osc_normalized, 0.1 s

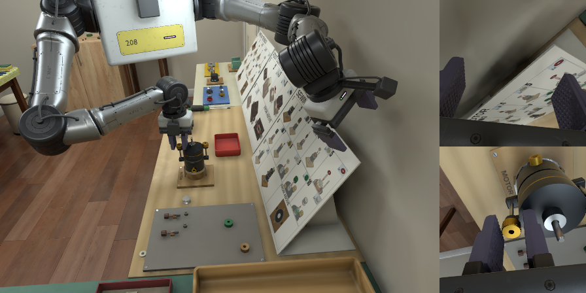R 297 -5 936, 0 0 -100, 45 89 0, 24. L 702 254 1131, 11 60 -79, 21 -79 -57, 94. Base. Camera 1088 -167 1415, -79 30 -53, 38 92 -5

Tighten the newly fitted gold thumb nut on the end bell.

[-0.004, 0.000, -0.001, 0.001, -0.001, 0.322, 0.31, 0.000, 0.000, 0.000, 0.000, 0.000, 0.000, -1.00, 0.000, 0.000, 0.000]
